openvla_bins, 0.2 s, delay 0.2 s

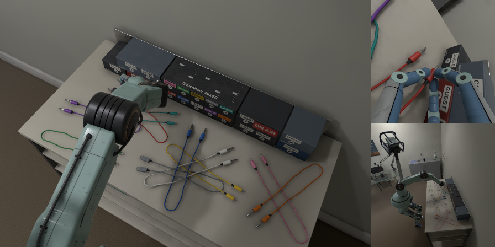R -239 -149 1250, -58 -22 79, 43 -90 7, 11, tips 0 -14 146, 9 5 145, -12 9 146. Base. Camera 1046, 2 -52 -86

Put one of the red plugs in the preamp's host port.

136 126 109 128 138 145 0 128 128 128 128 128 128 128 128 128 128 128 128
